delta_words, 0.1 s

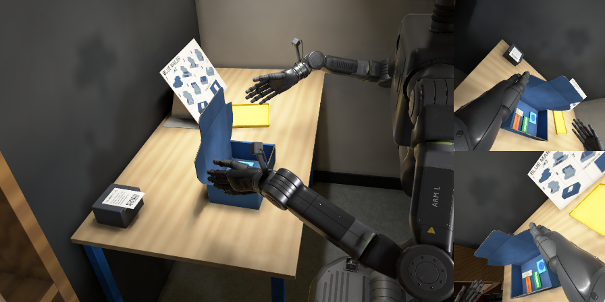R 92 598 1206, -47 17 -86, -79 36 50, 30, tips 55 104 74, 26 144 97, 5 154 102, -18 145 97, -40 123 85. L -6 597 816, 11 17 98, 93 -37 -4, 30, tips 55 -104 74, 27 -143 97, 4 -154 102, -18 -145 97, -40 -123 86. Base. Camera 1649, -5 57 82, 100 9 0

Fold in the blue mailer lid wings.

R left 48 down 4 near 1 cw 3 tipleft 1 open 1t500500500i500499500m500500500r500500500 L left 45 down 4 away 33 ccw 3 tipleft 1 open 1t499500501i500499500m500501500r500501500l500500500 B500500500
